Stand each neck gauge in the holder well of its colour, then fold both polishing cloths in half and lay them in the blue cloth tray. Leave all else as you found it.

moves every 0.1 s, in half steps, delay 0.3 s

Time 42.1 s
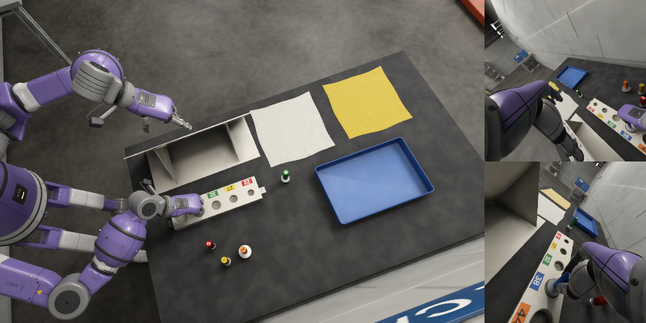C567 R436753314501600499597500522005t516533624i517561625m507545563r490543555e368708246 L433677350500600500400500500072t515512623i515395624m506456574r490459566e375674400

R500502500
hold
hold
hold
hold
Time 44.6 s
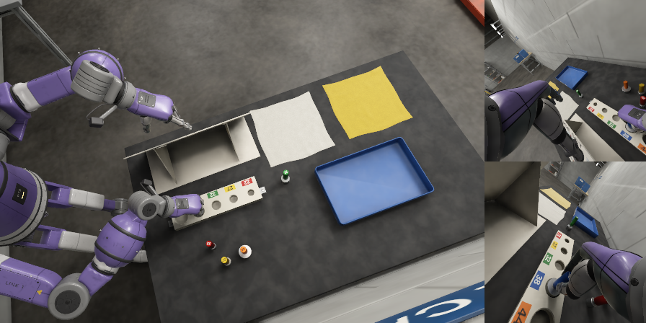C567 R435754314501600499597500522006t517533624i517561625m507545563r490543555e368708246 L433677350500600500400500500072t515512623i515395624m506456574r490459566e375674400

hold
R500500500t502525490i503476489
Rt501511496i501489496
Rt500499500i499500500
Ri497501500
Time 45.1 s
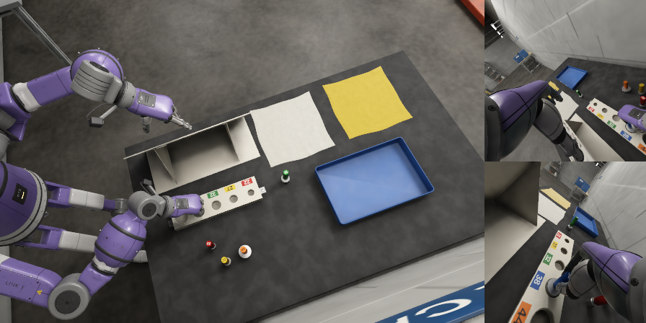C567 R435754314501600499597500522006t518533624i517561625m507545563r490543555e368708246 L433677350500600500400500500072t515512623i515395624m506456574r490459566e375674400

Rt501499500i499501500
Rt501499500i499502500
Rt501497500i500503500
Rt499493500i499507500m500499505r500498504
Rt499494500i499504500m500499506r500497506
Rt498497500m500500506r500497507
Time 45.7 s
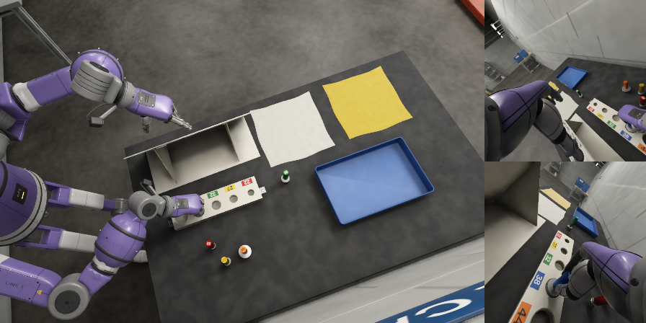C567 R435753314501600499597500522010t517530624i517564626m507545563r490543555e368708246 L433677350500600500400500500072t515512623i515395624m506456574r490459566e375674400

Ri499500500m500500506r500499506
R501490498t499498500i499503500m500499505r500500504
R501474496500502500500
R503448480500506500500r500500501
R504428461500508500500m500500501r500500501
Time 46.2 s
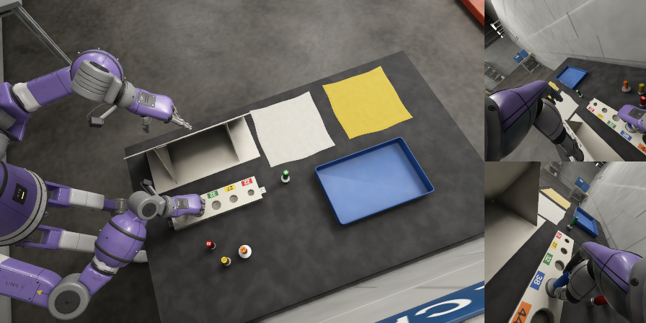C567 R435754314501600499597500522018t516524624i516569626m507544570r490540563e368708246 L433677350500600500400500500072t515512623i515395624m506456574r490459566e375674400

R507416440500508500500
R505416426500506500500
R507420418502508501500
R508422413500508503500
R509426412499508502500
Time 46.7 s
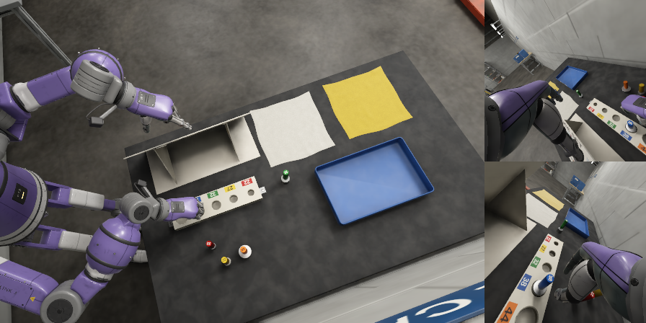C567 R436739306501600499598499518020t515522624i515572626m507543574r490540566e369702240 L433677350500600500400500500072t515512623i515395624m506456574r490459566e375674400

R509428412499508502500
R509428409500508500500e481468458
R510426407500508500500
R509430409502508501500
R510424410502508501500
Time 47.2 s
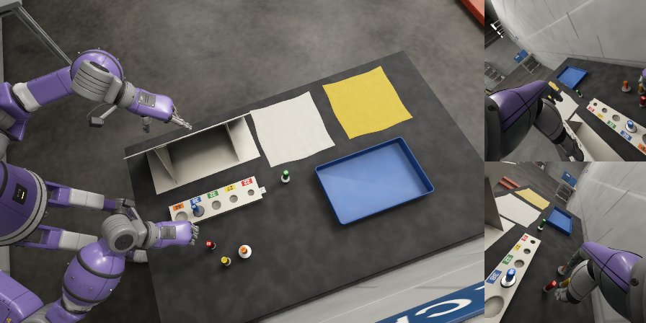C567 R438720284501600499599500511021t515522624i515572626m507543574r490540566e365691227 L433677350500600500400500500072t515512623i515395624m506456574r490459566e375674400

R509430414499508502500
R510432417499508502500
R506446432500506500500
R503460450500504500500
R503478472
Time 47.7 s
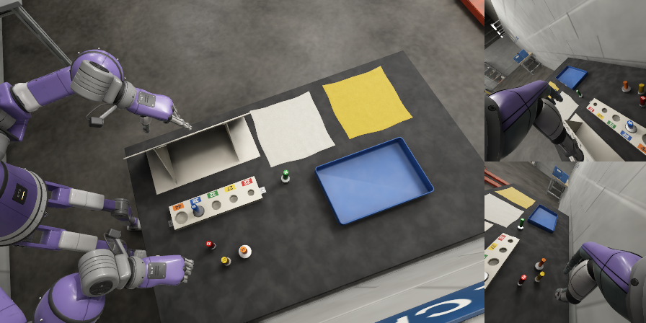C567 R440701261500600500600500504021t515522624i515572626m507543574r490540566e360682218 L433677350500600500400500500072t515512623i515395624m506456574r490459566e375674400

R502492491
hold
R500500500
hold
hold
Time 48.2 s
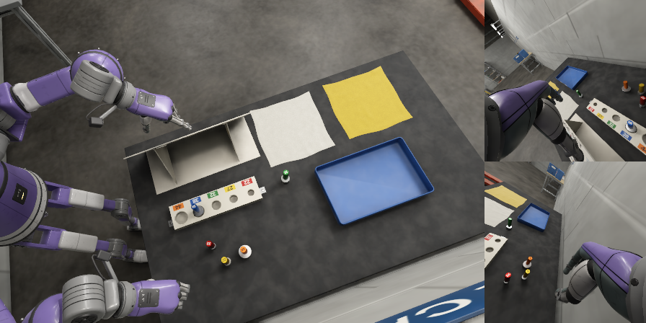C567 R441692250500600500600500501021t515522624i515572626m507543574r490540566e359677216 L433677350500600500400500500072t515512623i515395624m506456574r490459566e375674400

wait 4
B500502499
B499505498
B499508497
B499510496
B498513495
B498515493
B497518492
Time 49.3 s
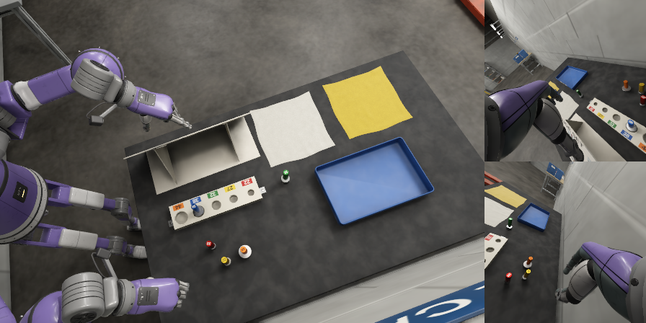C567 R441692251500600500600500500021t515522624i515572626m507543574r490540566e358677217 L433677351500600500400500501072t515512623i515395624m506456574r490459566e375674401

B497520491
B497523491
B497525490
B496528489
B496530487
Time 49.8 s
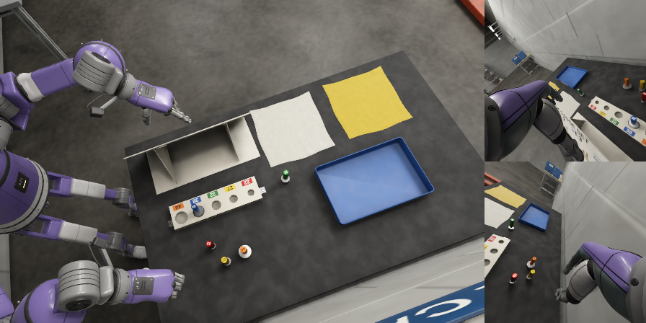C567 R438692256500600500600500497021t515522624i515572626m507543574r490540566e355677224 L433677356500600500400500503072t515512623i515395624m506456574r490459566e376674407

B496531487
B496533486
B495535486
B495536485
B495538484
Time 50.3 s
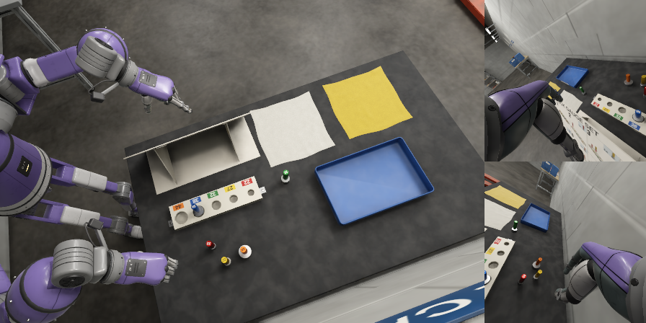C567 R433692265500600500600500493021t515522624i515572626m507543574r490540566e349677236 L432677365500600500400500508072t515512623i515395624m506456574r490459566e378674418

B495539483
B495540483
B495541483
B494542483
B494542483
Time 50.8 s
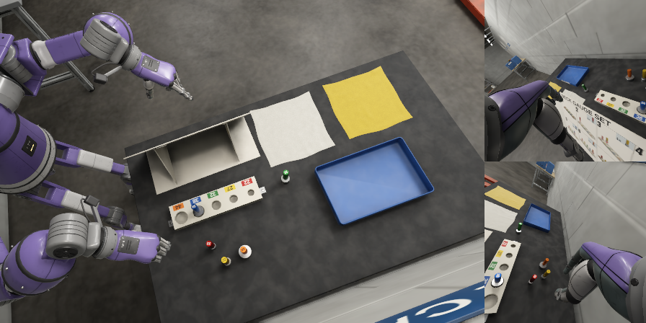C567 R427692276500600500599500487021t515522624i515572626m507543574r490540566e342677252 L433677376500600500401500513072t515512623i515395624m506456574r490459566e381674432

B494543482
B495542482
B495542482
B495542482
B495542483
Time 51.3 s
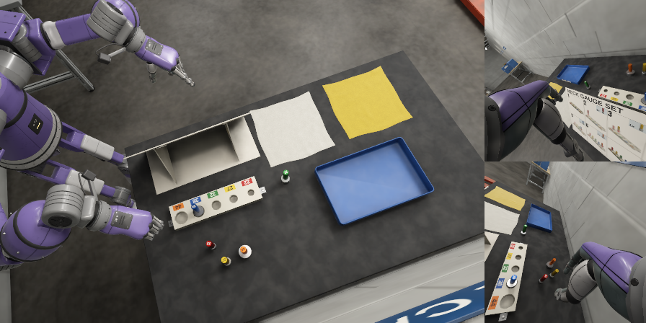C567 R422692289500600500598500481021t515522624i515572626m507543574r490540566e335677270 L433677389500600500402500519072t515512623i515395624m506456574r490459566e385674448

B494541483
B494541483
B495539484
B495538484
B495537484
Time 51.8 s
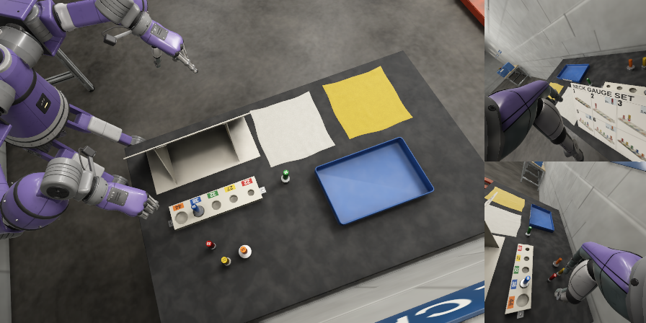C567 R417692303500600500597500475021t515522624i515572626m507543574r490540566e329677290 L435677401500600500403500526072t515512623i515395624m506456574r490459566e391674463

B495535485
B496534486
B496532487
B496531487
B496528488
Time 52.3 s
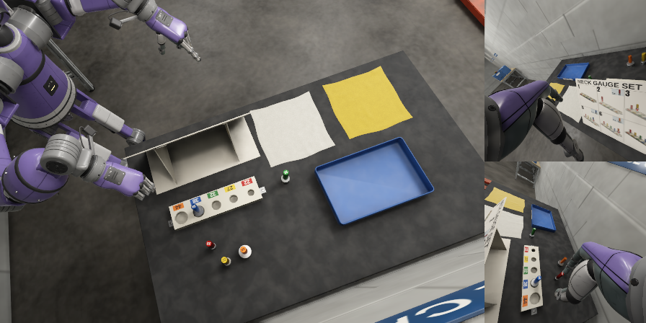C567 R414692314500600500595500470021t515522624i515572626m507543574r490540566e325677307 L437677411500600500405500530072t515512623i515395624m506456574r490459566e396674477

B497526489
B497523490
B497521491
B497519493
B498516494
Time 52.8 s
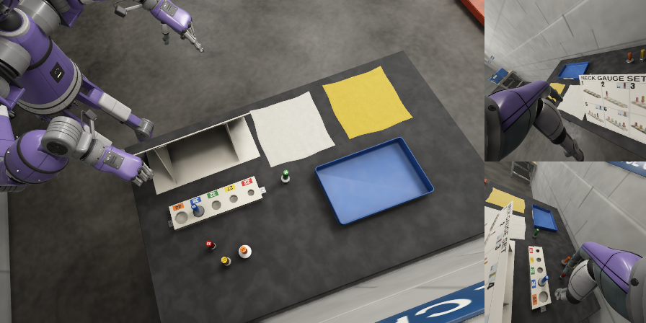C567 R412692324500600500594500466021t515522624i515572626m507543574r490540566e323677321 L439677421500600500406500535072t515512623i515395624m506456574r490459566e401674487

B498513494
B498510495
B499508496
B499506498
hold
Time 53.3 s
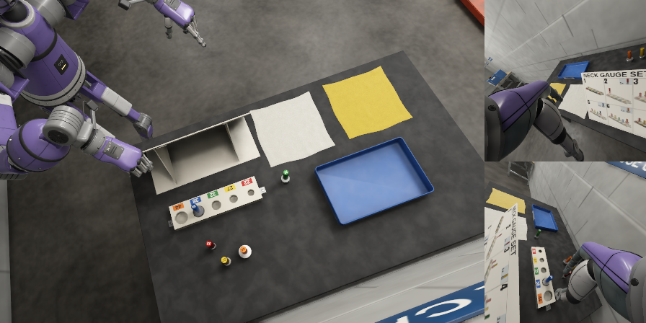C567 R411692330500600500593500463021t515522624i515572626m507543574r490540566e322677329 L440677426500600500407500537072t515512623i515395624m506456574r490459566e404674493

B501502499
B504503496
B506506491
B509509487
B512512483
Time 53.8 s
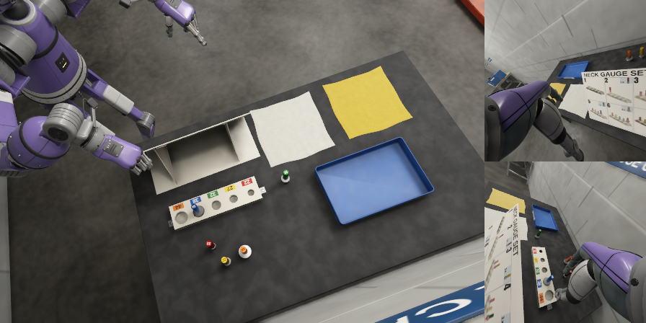C567 R410692331500600500593500463021t515522624i515572626m507543574r490540566e321677331 L441677427500600500407500538072t515512623i515395624m506456574r490459566e405674495

B516515480
B518518476
B521521472
B523523468
B526524466
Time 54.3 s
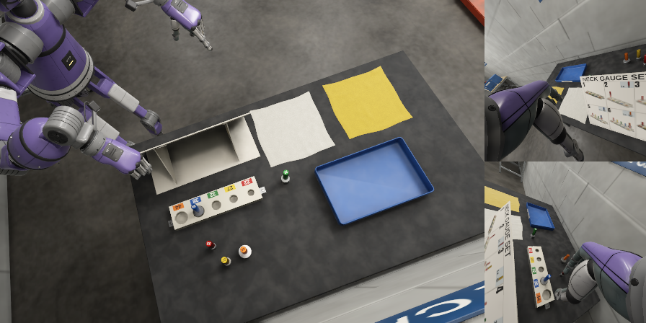C567 R411692328500600500591500458021t515522624i515572626m507543574r490540566e322677333 L446677422500600500409500542072t515512623i515395624m506456574r490459566e414674492

B528526463
B530529460
B532531457
B534532455
B536534453
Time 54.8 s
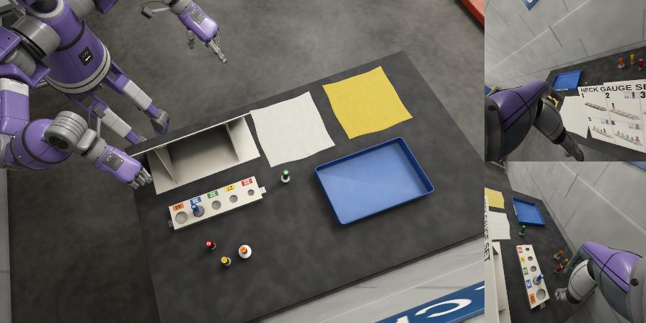C567 R412692321500600500585500447021t515522624i515572626m507543574r490540566e324677337 L459677410500600500416500554072t515512623i515395624m506456574r490459566e434674484

B538535450
B540536448
B540537447
B542539445
B542539445
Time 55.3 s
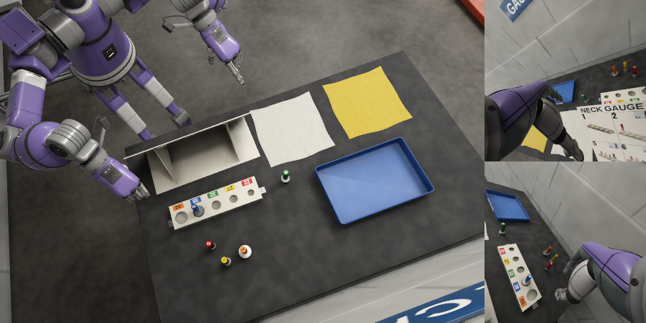C567 R412692312500600500574500433021t515522624i515572626m507543574r490540566e328677342 L474677391500600500426500567072t515512623i515395624m506456574r490459566e461674469

B544540443
B544540443
B543539444
B543540443
B543540443
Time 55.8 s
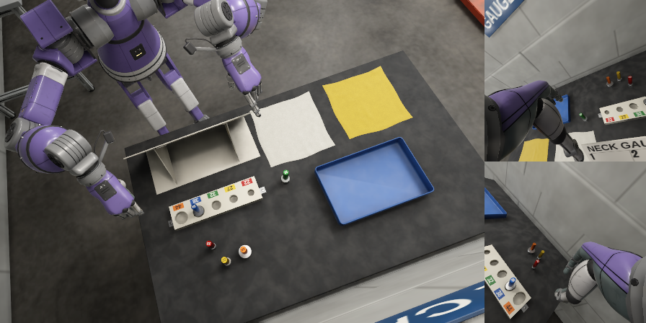C567 R411692301500600500560500420021t515522624i515572626m507543574r490540566e334677347 L486677367500600500441500581072t515512623i515395624m506456574r490459566e489674446

B543539444
B541538446
B540537447
B539537448
B537535451
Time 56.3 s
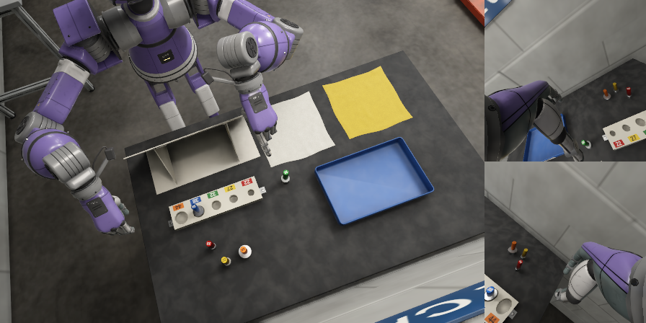C567 R407692291500600500544500410021t515522624i515572626m507543574r490540566e341677351 L494677342500600500456500590072t515512623i515395624m506456574r490459566e513674416

B537534452
B535532454
B532530458
B530529460
B528527463
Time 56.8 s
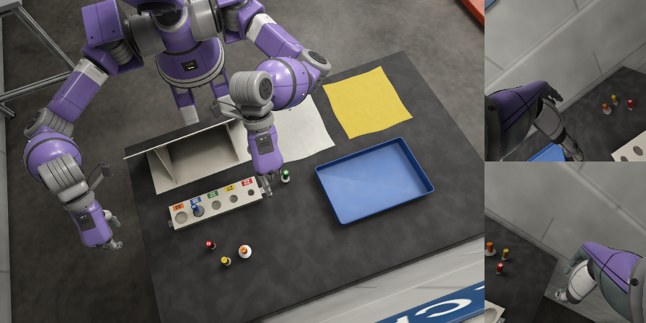C567 R401692282500600500525500403021t515522624i515572626m507543574r490540566e347677353 L496677314500600500475500597072t515512623i515395624m506456574r490459566e529674386

B525524466
B523522469
B520520472
B518517476
B515515480
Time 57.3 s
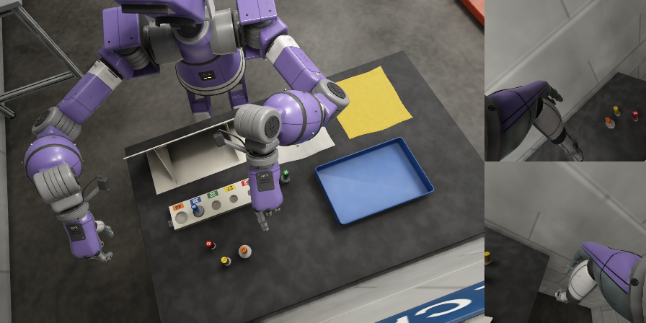C567 R396692276500600500512500401021t515522624i515572626m507543574r490540566e353677354 L495677295500600500489500599072t515512623i515395624m506456574r490459566e537674361

B512512484
B509509488
B506506492
B503503495
hold
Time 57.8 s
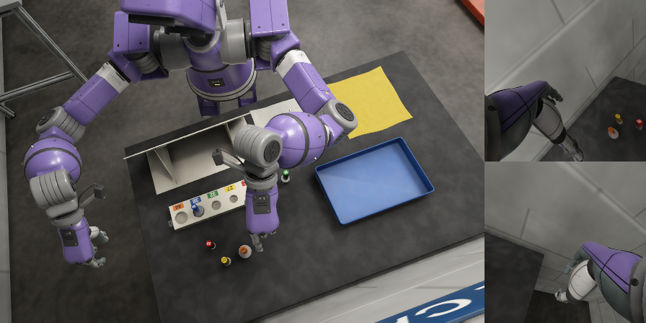C567 R393692273500600500504500400021t515522624i515572626m507543574r490540566e356677354 L493677285500600500496500600072t515512623i515395624m506456574r490459566e540674346

hold
hold
hold
hold
hold
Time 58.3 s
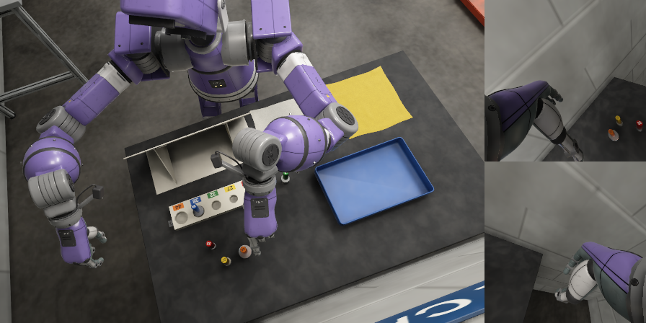C567 R392692273500600500503500400021t515522624i515572626m507543574r490540566e356677355 L492677284500600500497500600072t515512623i515395624m506456574r490459566e540674343

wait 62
L490514500500504500500t500498501i500508502e506500502
L480532500500510500500t500493502i500513502e511504506
L464556501500518500500t500488501i500516501e505522504
L450574500500524500500t500487501i500512500e496538502
L441592498500526500500i500511500
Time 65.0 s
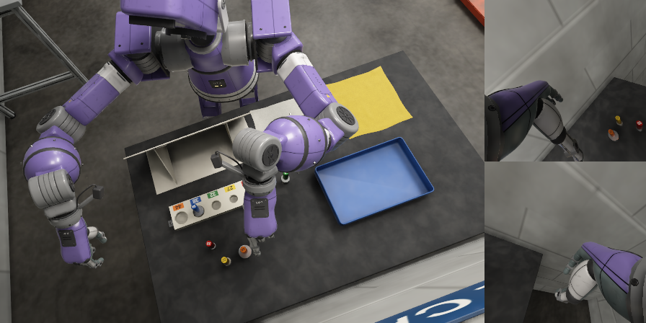C567 R392692273500600500503500400021t515522624i515572626m507543574r490540566e356677354 L491678283500600500498500600070t515512623i515396624m506456574r490459566e541674343

L437594500500528500500i500512500
L437596500500530500500t500496498i500512500
L437596500499530502500t500492499i500506500
L437596500499530502500t500490500i500505500
L438594499500530500500t500489500
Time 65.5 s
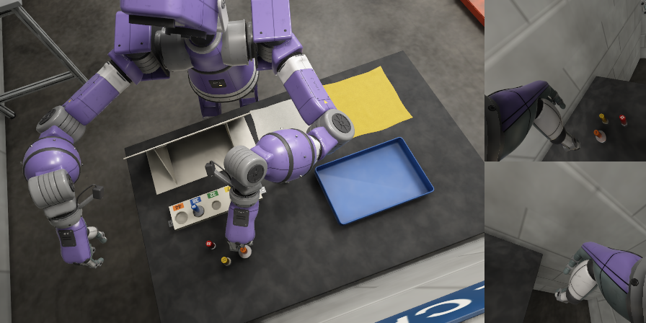C567 R392692273500600500503500400021t515522624i515572626m507543574r490540566e356677355 L479697283500600500518500598044t515497625i515419626m506456574r490459566e539683344

L437598500500530500500t500489500
L440594500500528500500t500497500i500506499
L440594500500528500500t501485497i502519495m500500497r500500498
L446582499499526502500t500497500i500499500m500499500r500501500
L457566500499520502500t500492499i500503500m500500499r500500499
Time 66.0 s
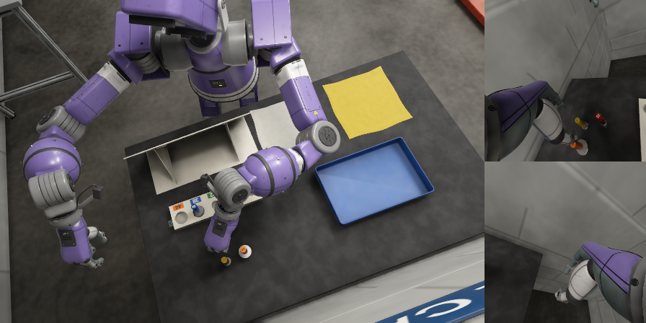C567 R392692273500600500503500400021t515522624i515572626m507543574r490540566e356677355 L464719283501600500542500591028t515485625i515427626m506456574r490460566e533696345

L470546500499514502500t499504501i499490502m500500502r500500501
L484524501
L496508499500502500500
L500500500
hold
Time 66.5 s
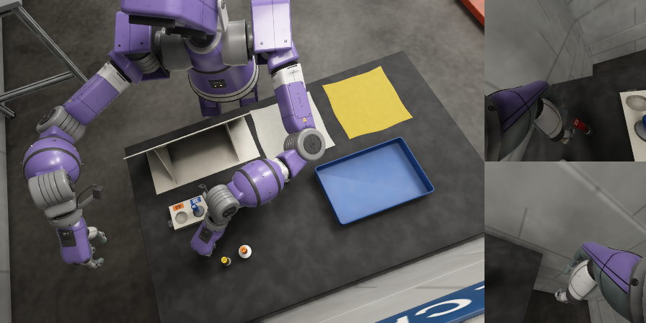C567 R392692273500600500503500400021t515522624i515572626m507543574r490540566e356677355 L451740283500600500560500580014t516474624i516434625m506456573r490460565e525705346

hold
L502514501
L502532501
L502550501
L500556500t500498500i500501500
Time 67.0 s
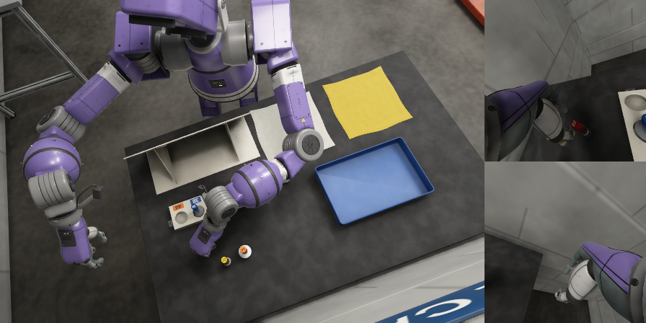C567 R392692273500600500503500400021t515522624i515572626m507543574r490540566e356677355 L449742283500600500562500578020t515478624i515429625m506456575r490460566e524705346

L500552500t500495499i500504499m500500499
L499540502t500499500i500501500m500500499
L500522500t500496499i500504499
Lt501490498i501509498m500500497r500500497
Lt500499500i500500501m500500501r499500500
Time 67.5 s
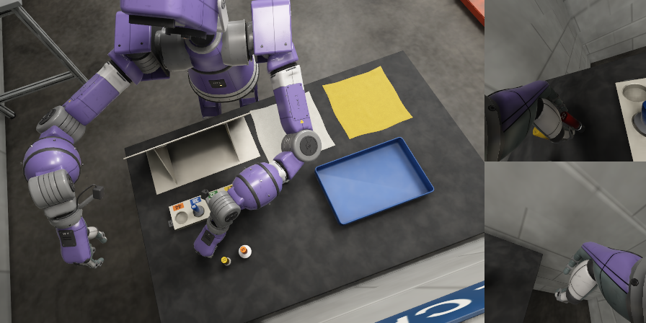C567 R392692273500600500503500400021t515522624i515572626m507543574r490540566e356677355 L450754284500600500562500579016t515475624i515431625m506456574r490460566e524710348

Lt500496500i500503500m500500499r500500499
Lt501488497i501512497m500500498r500499498
Lt502476492i503524491m500500497r500500497
Lt502477491i503523491m500500497r500500497
Lt502477491i504523491m500500497r500500497
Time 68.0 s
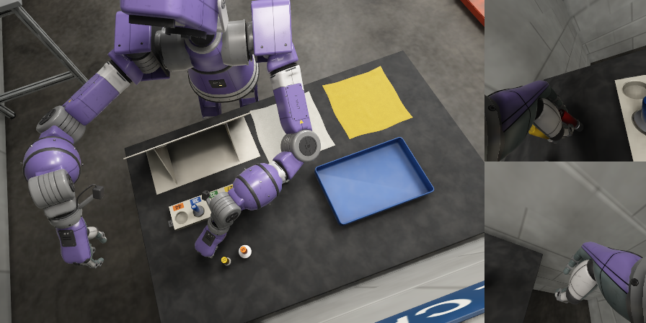C567 R392692273500600500503500400021t515522624i515572626m507543574r490540566e356677355 L450756284500600500562500578011t515471623i516434625m506457573r490460565e523711349

Lm500500497
Lm500500497r500499497
Lm500500497
hold
L500498503m500499497r500499498
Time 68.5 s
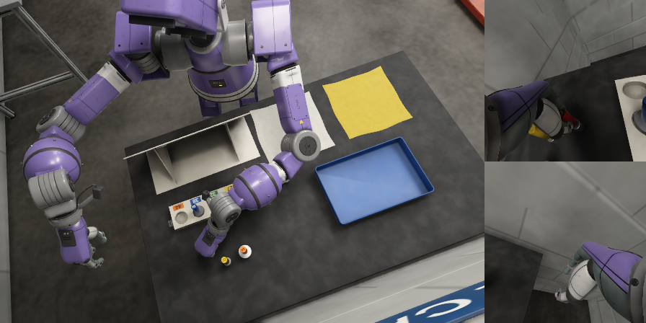C567 R392692273500600500503500400021t515522624i515572626m507543574r490540566e356677355 L450756284500600500562500579004t515467623i515438624m507456567r490459560e524711349

L504486505500502500500
L509472512500504500500
L525462534500508500500
L543464560500512500500
L557472578500514500500
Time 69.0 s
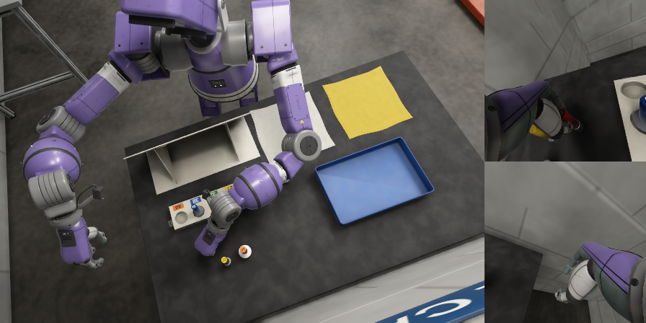C567 R392692273500600500503500400021t515522624i515572626m507543574r490540566e356677355 L450755284500600500562500578005t515467623i515438624m507455563r490458557e524711349

L560478583502512501500e589494542
L564484588502512501500e590492547
L564486591502512501500e588488553
L564490591502514501500
L562490587500514500500
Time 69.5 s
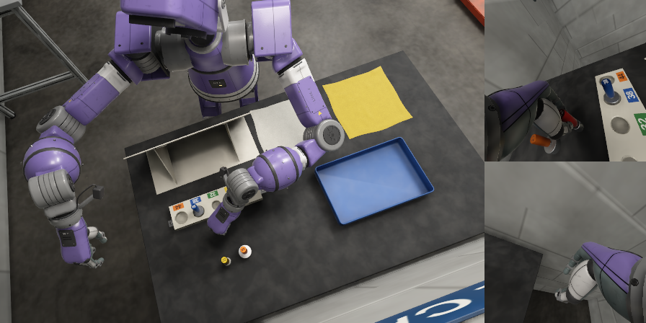C567 R392692273500600500503500400021t515522624i515572626m507543574r490540566e356677355 L462746301500600499570501572005t515467623i515438624m507455563r490457557e541710355

L561496586503512500500
L555500579503512500500
L541510558503510500500
L525516536501508498500
L511512516
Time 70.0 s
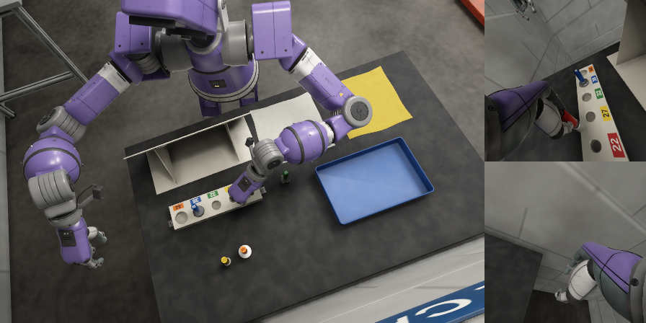C567 R392692273500600500503500400021t515522624i515572626m507543574r490540566e356677354 L478744323499600499577501563005t515467623i515438624m507455563r490457557e562706371

hold
L500500500502500501500
hold
hold
hold
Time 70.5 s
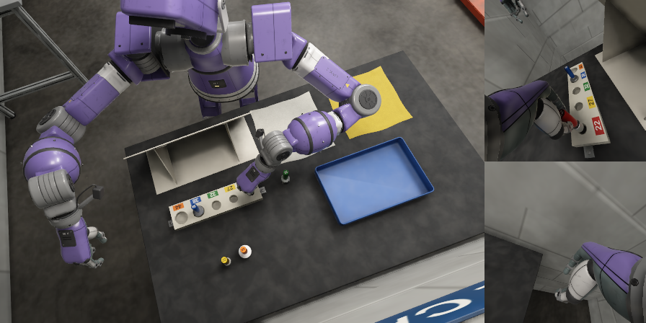C567 R392692273500600500503500400021t515522624i515572626m507543574r490540566e356677354 L483746330500600499580501560005t515467623i516438624m507455563r490457557e569704379

L500504500
L500510500503500500500
L500512500
L500512500
L500512500
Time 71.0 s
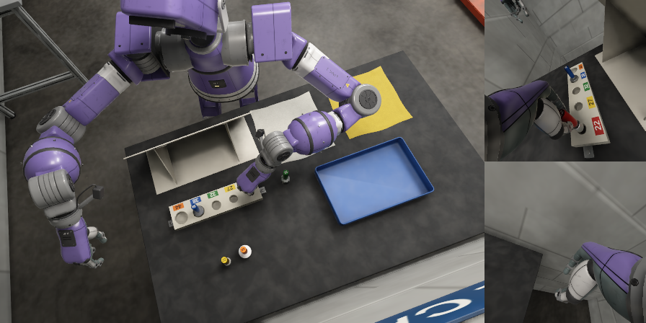C567 R392692273500600500503500400021t515522624i515572626m507543574r490540566e356677354 L483747330499600500580501560005t515467623i516438624m507455563r490457557e569704379

L498512499
L498510499
L500510500
L500510500
L500510500
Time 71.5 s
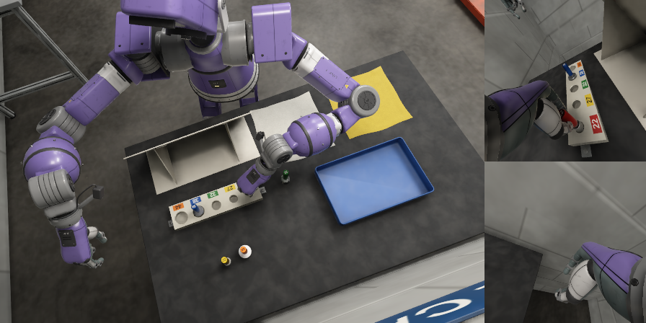C567 R392692273500600500503500400021t515522624i515572626m507543574r490540566e356677354 L483750330499600501580500560005t515467623i516438624m507455563r490457557e568705379

L499512502
L500510500
L500510500
hold
hold
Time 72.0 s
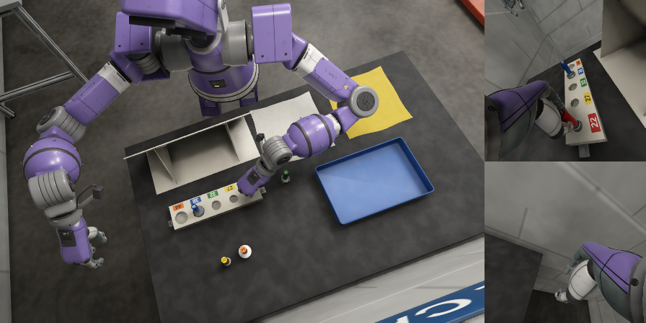C567 R392692273500600500503500400021t515522624i515572626m507543574r490540566e356677354 L483753330499600501580500560005t515467623i516438624m507455563r490457557e568706380

Lt502478492r500499499
Lt501489497i502511497
Lt500501500i500500501r500501500
Li500499500r500501501
Lt500502500i500499500
Lt500502500i500498499
L500502500t500502500i500498500
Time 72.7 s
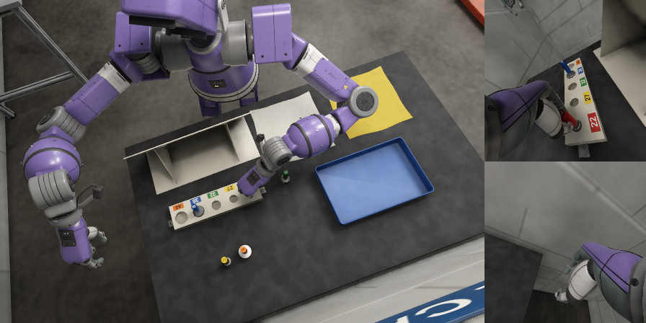C567 R392692273500600500503500400021t515522624i515572626m507543574r490540566e356677354 L483754330499600501580500560006t515467623i516437625m507455563r490457556e568707380

Lt500502500i500498500
Lt501503500i500499500m500501503r500501502
L500490500500496500500t501507501i500495501m500500506r500501505
L500474497500492500500t500506501m500500506r500502506
L495456486500484500500t500505501m500500506r500501506
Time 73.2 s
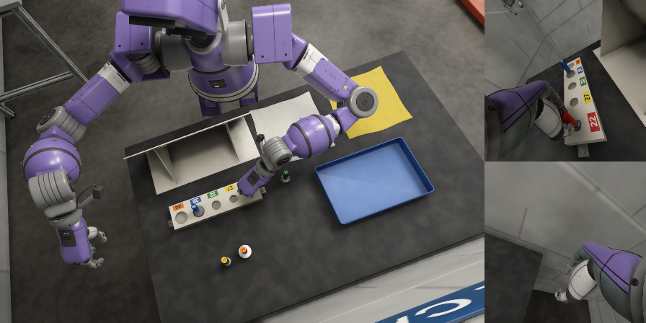C567 R392692273500600500503500400021t515522624i515572626m507543574r490540566e356677354 L483754330499600501580500560011t515471623i516434625m507455563r490458557e568707380

L490442467500476500500m500501505
L480440443500470500500i499499500m500501504r500500503
L473444422498466499500e452498431
L467456408498466499500
L466468402498466499500
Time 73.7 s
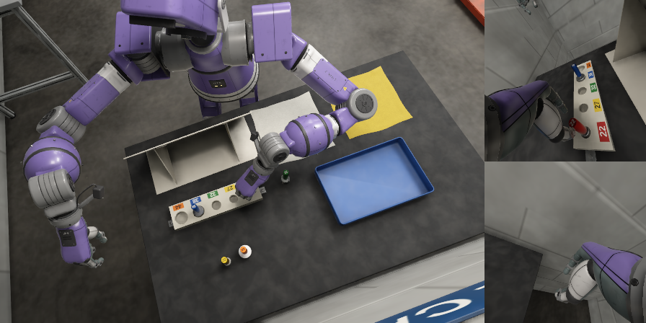C567 R392692273500600500503500400021t515522624i515572626m507543574r490540566e356677354 L481744325499600501572500570020t515478624i516429626m507457572r490460565e566706377

L466484402500466500500
L464494398500466500500
L464506398498466499500
L464514398498466499500
L466520402498468499500
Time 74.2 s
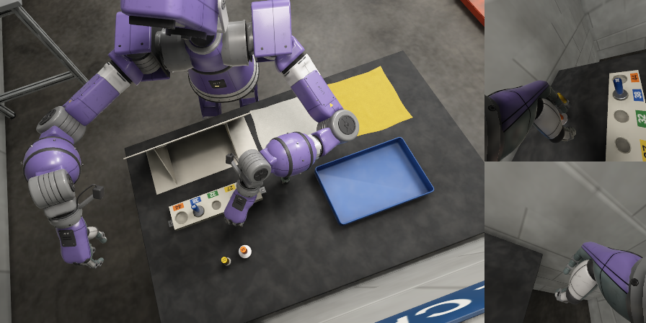C567 R392692273500600500503500400021t515522624i515572626m507543574r490540566e356677354 L473736302499600501547500588020t515478624i515428626m507457574r490460566e551706359

L469522409498470499500e420490463
L475522426497476498500e436488472
L484516445496482499500
L490514470497490500500
hold
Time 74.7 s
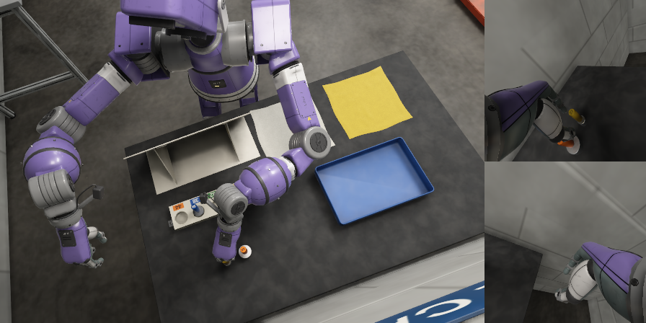C567 R392692273500600500503500400021t515522624i515572626m507543574r490540566e356677354 L464740277500600501521499598020t515478624i515428626m507457574r490460566e530706347

L500502497
hold
hold
L500516500
L500534500
L500550500
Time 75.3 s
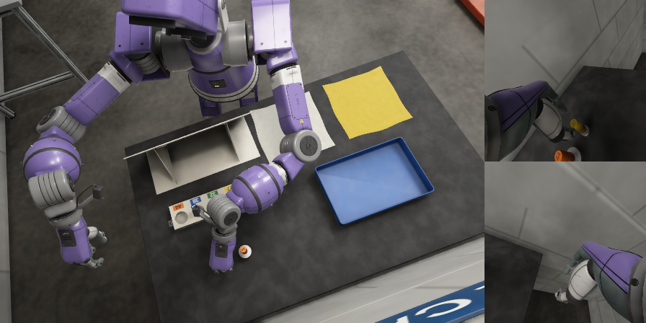C567 R392692273500600500503500400021t515522624i515572626m507543574r490540566e356677354 L462741271500600500515500599020t515478624i515428626m507457574r490460566e523705345

L500556497t500499500i500502500
L498552499t500495499i501506499r500500499
L500540500t500498500i500502500r501500500
L500520500r501500500
L500508500r500500501
